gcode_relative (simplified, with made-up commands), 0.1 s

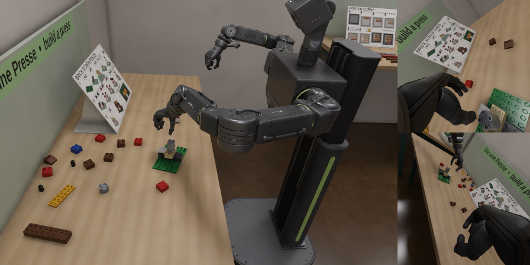R 310 -442 202, -1 -1 -100, 82 58 -1, 7, tips 15 26 91, 15 54 92, 5 37 63, -9 34 55, -18 33 50. L 538 5 128, 4 5 -100, -75 67 0, 40, tips 13 -13 104, 20 -65 106, 5 -66 105, -8 -34 55, -18 -33 48. Base. Camera 520 915 737, -10 -82 -56, -99 7 8

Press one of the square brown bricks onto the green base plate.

T1 G91 G1 X0.0 Y0.0 Z0.0 A0.0 B0.0 C0.0 S6.9
T2 G91 G1 X0.0 Y0.0 Z0.0 A0.0 B0.0 C0.0 S40.2
T2 M100 (little) 1.1 0.0 0.5
